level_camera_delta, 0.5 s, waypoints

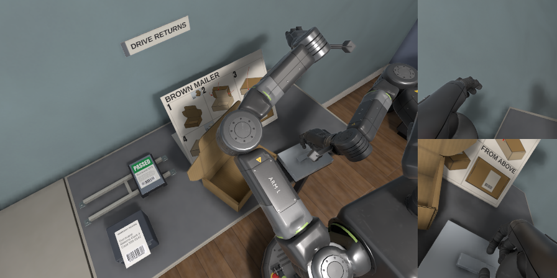R 291 770 451, -3 100 2, -32 -2 95, 13, tips 16 26 108, 18 63 109, 6 45 63, -10 43 56, -22 42 51. L 263 543 697, 4 95 31, -11 32 -94, 96, tips 15 29 113, 21 -123 113, 4 -123 115, -12 -123 111, -29 -119 90. Base. Camera 1644, -7 82 56, 100 8 0

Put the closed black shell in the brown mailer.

R532476564517514500510t500494498i498510499m500499510r500497510l501498508 L503495497t500500500i500500500m500500500r500500500l500501500
